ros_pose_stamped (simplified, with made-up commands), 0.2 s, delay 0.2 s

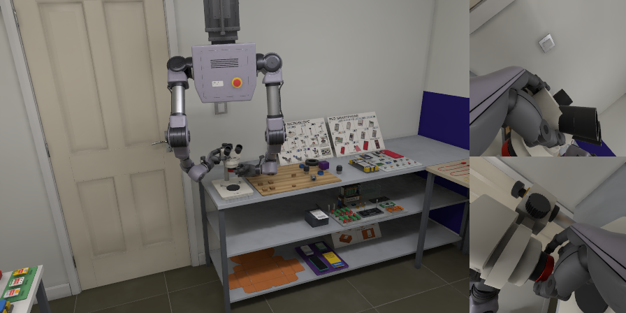R 182 -12 911, -45 89 1, 88 45 -13, 28, tips 15 16 124, 23 75 125, 5 44 67, -12 41 59, -27 37 54. L 170 22 1019, 27 -96 11, -94 -28 -18, 76, tips 15 -5 125, 25 -101 126, 5 -91 126, -12 -43 56, -28 -40 51. Base. Camera -1672 -3 1639, 94 -1 -33, -3 -100 -5
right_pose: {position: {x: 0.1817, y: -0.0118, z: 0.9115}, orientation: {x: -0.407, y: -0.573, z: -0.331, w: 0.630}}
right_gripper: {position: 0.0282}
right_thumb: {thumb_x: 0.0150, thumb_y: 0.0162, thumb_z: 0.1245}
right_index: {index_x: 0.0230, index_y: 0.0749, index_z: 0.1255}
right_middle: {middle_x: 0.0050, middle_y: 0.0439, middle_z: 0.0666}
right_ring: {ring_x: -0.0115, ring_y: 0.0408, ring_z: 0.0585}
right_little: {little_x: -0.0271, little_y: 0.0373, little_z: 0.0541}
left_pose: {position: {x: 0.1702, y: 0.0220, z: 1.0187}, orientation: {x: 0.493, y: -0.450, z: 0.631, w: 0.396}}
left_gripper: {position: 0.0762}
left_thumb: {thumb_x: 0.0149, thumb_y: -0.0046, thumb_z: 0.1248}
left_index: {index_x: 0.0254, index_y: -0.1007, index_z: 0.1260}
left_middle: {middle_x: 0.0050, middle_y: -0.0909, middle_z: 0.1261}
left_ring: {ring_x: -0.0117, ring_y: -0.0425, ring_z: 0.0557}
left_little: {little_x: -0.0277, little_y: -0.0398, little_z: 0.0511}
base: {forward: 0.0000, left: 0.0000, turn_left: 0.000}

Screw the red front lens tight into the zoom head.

right_pose: {position: {x: 0.1847, y: -0.0100, z: 0.9111}, orientation: {x: -0.218, y: -0.672, z: -0.131, w: 0.695}}
right_gripper: {position: 0.0141}
right_thumb: {thumb_x: 0.0157, thumb_y: 0.0265, thumb_z: 0.1229}
right_index: {index_x: 0.0225, index_y: 0.0660, index_z: 0.1240}
right_middle: {middle_x: 0.0050, middle_y: 0.0439, middle_z: 0.0641}
right_ring: {ring_x: -0.0115, ring_y: 0.0418, ring_z: 0.0571}
right_little: {little_x: -0.0271, little_y: 0.0383, little_z: 0.0530}
left_pose: {position: {x: 0.1706, y: 0.0220, z: 1.0191}, orientation: {x: 0.491, y: -0.453, z: 0.631, w: 0.394}}
left_gripper: {position: 0.0612}
left_thumb: {thumb_x: 0.0176, thumb_y: -0.0498, thumb_z: 0.1158}
left_index: {index_x: 0.0274, index_y: -0.0864, index_z: 0.1291}
left_middle: {middle_x: 0.0030, middle_y: -0.0671, middle_z: 0.1221}
left_ring: {ring_x: -0.0116, ring_y: -0.0421, ring_z: 0.0560}
left_little: {little_x: -0.0273, little_y: -0.0394, little_z: 0.0514}
